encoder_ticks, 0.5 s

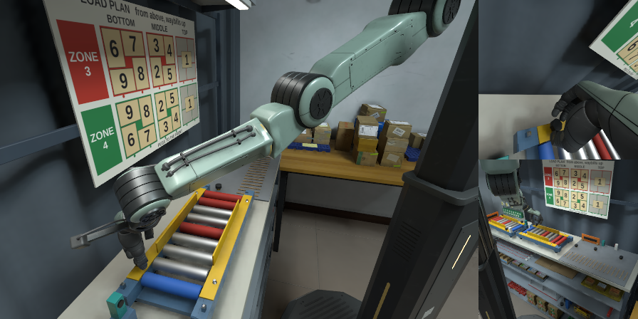R joints -97 58 18 -38 -77 97, 119 720 952, 0 0 -100, 99 16 0, 28, tips 13 31 148, 31 77 150, 6 80 150, -13 51 69. Torso joints 770. Base. Camera -343 676 1385, 83 -38 -41, -41 -91 2
949,2708,2251,1616,1170,3149,28,13,31,148,31,77,150,6,80,150,-13,51,69,770,0,0,2048

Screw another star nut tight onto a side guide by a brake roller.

963,2597,2535,1630,1045,3027,50,18,22,148,31,90,150,7,90,150,-13,49,79,770,0,0,2048
